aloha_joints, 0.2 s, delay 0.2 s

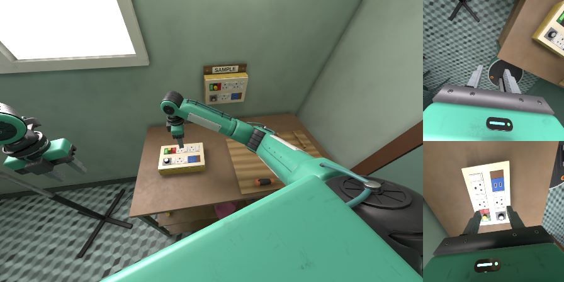R joints 56 19 -54 94 57 -112 162, 600 -83 201, 1 0 -100, -97 26 -1, 60. L joints 88 59 -81 119 93 -97 60, 497 278 316, 0 1 -100, -1 -100 0, 48. Torso joints 705. Base. Head -24 49. Camera 127 -31 713, 60 -27 -75, -41 -91 0
[1.543, 1.036, -1.419, 2.080, 1.618, -1.694, 1.039, 0.44, 0.981, 0.340, -0.939, 1.643, 0.991, -1.950, 2.832, 0.54, 0.705, 0.000, 0.000, 0.000, -0.420, 0.848]

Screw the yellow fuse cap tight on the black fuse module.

[1.543, 1.036, -1.420, 2.079, 1.617, -1.694, 1.038, 0.44, 1.036, 0.438, -1.017, 1.737, 1.116, -1.918, 2.910, 0.54, 0.705, 0.000, 0.000, 0.000, -0.418, 0.849]
